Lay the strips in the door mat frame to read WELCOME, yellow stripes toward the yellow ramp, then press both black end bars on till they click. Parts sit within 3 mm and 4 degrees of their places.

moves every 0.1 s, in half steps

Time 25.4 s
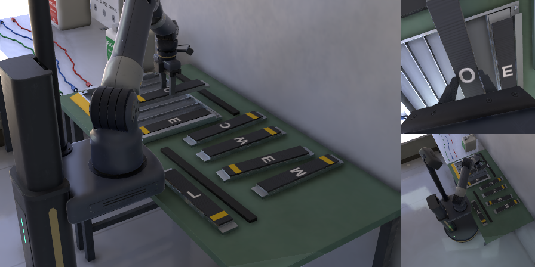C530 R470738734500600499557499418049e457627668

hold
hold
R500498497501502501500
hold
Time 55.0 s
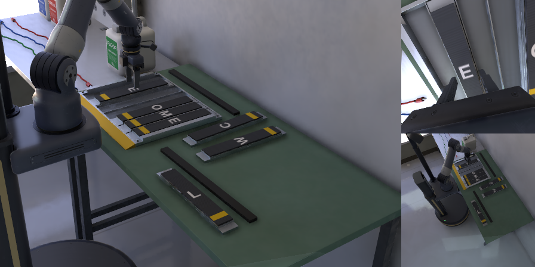C530 R436744763499600500550500413054e416620715

R571468453500564500500
R583488445500576500500
R589498443500582500500
R590498444499582499500
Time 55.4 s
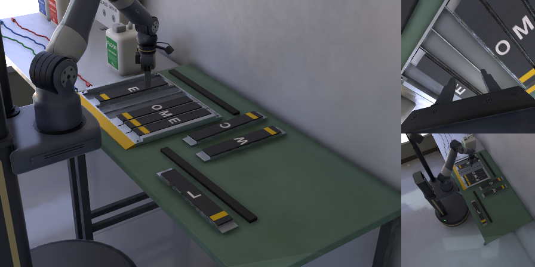C530 R453740753499600500498500400059e424617707

R591498443499584499500
R589500443500582497500
R587500441500582497500
R589500440500584500500
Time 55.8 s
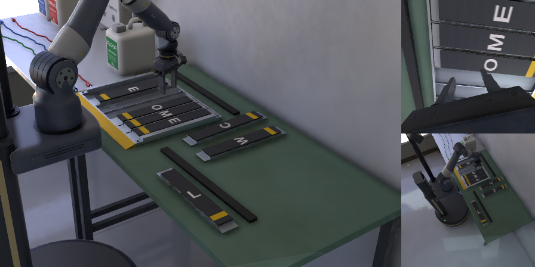C530 R473740740500600500439500420059e434618700

R587498441500582500500
R589498443499582499500
R589498443499582499500
R589500443499584499500
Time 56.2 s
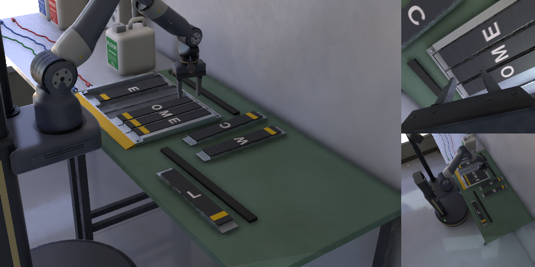C530 R490740730499600500407499463059e444621693

R587498441500582497500
R586498442501582499500
R586498442500582500500
R587500444499580499500
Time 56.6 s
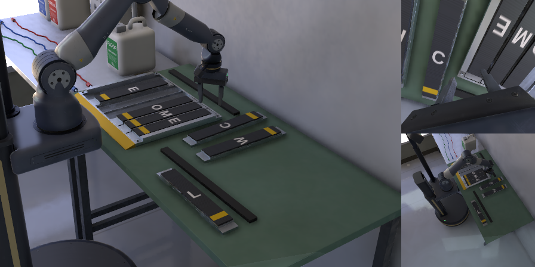C530 R511740716499600500406499533059e454627687

R580500448499576499500
R570498452500568500500
R554498464500552500500
R539498475500536497500
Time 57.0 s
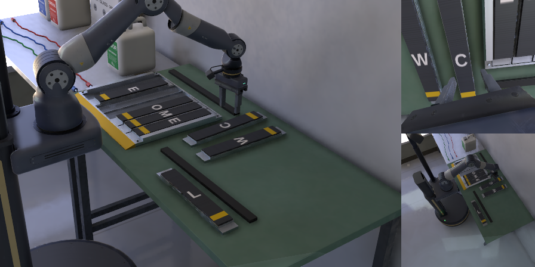C530 R527740706499600500433499574059e462634681

R517498487500518497500
R505498493499506499500
hold
R499498501500500500500
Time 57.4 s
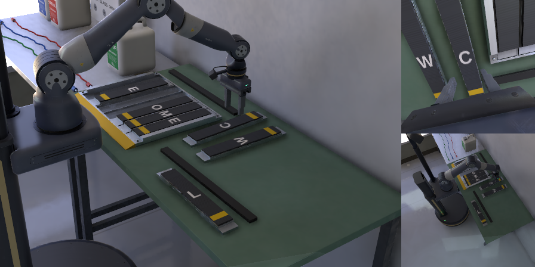C530 R529741704500600500439500580059e463635681

R496500498
R489510491
R479524484
R474538481
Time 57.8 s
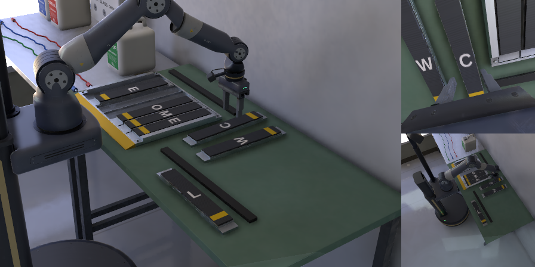C530 R528742703500600500440500580059e463635680

R474546481
R482544487500502500500
R490534493
R496518498
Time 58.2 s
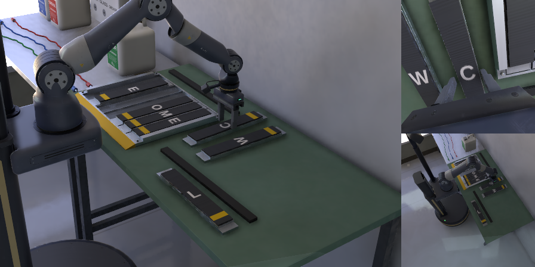C530 R524752700500600500440500580059e464637680

R497506500500500500493
R499500499
R499502499501500499460
R499500499501500499460
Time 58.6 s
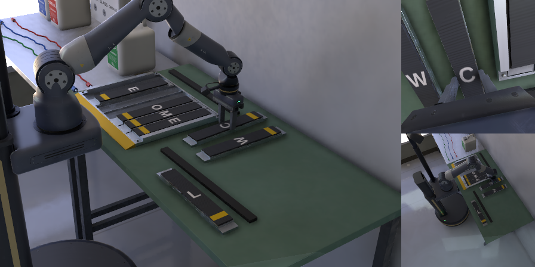C530 R524753700500600500440500580049e464637680

R499500499500500500490
R499498499500500500490
R499498499500500500490
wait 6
R497498500
hold
hold
R497498500
hold
R497494500
R499476499
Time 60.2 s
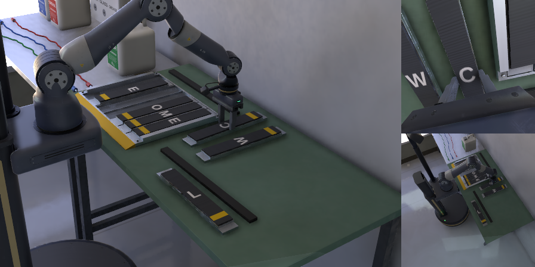C530 R523753700500600500440500580049e464637680

R497452500500496500500
R487430507500484500500
R475426517500468500500
R462446527500450500500
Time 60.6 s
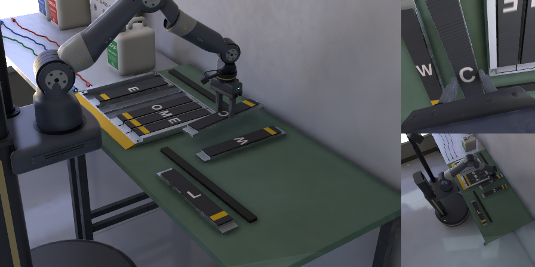C530 R521741702500600500430500572049e458629680

R453478532500438500500
R451494535500432500500
R451496535500430500500
R451496535500430500500
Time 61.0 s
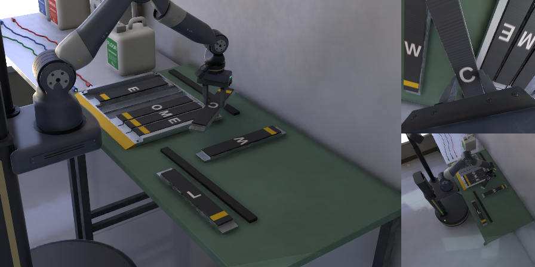C530 R511738709501600500404501529049e452623683

R451498535500432500500
R451498535500432500500
R451498535499432501500
R449498536499430501500
